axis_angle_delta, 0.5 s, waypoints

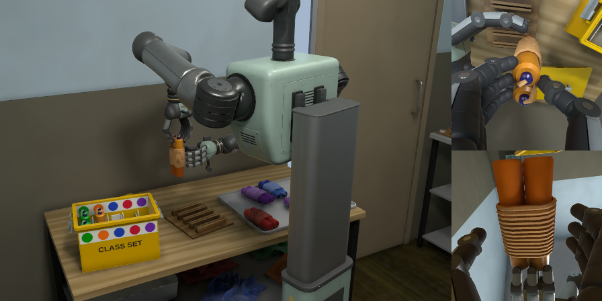R 589 -23 289, 13 99 -1, -99 13 1, 102, tips 0 -61 145, 23 59 147, 0 59 147, -23 59 147. L 588 1 365, 0 0 -100, 6 100 0, 26, tips 0 21 145, 23 -19 147, 0 -22 147, -23 -22 147. Base. Camera -862 1020 963, 71 -62 -35, -66 -75 -1

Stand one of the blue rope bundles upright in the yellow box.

right position: -1.1 -7.5 -1.3; rotation: -0.57 0.82 -0.08 13.9; gripper: 10.2; thumb: 0.0 0.0 0.0; index: 0.0 0.0 0.0; middle: 0.0 0.0 0.0; ring: 0.0 0.0 0.0
left position: -1.2 7.0 0.8; rotation: -0.18 -0.42 -0.89 0.3; gripper: 1.1; thumb: 0.0 -2.1 -0.9; index: 0.0 1.1 -0.4; middle: 0.0 1.3 -0.4; ring: 0.0 1.2 -0.4
base: 0.0 0.0 0.0
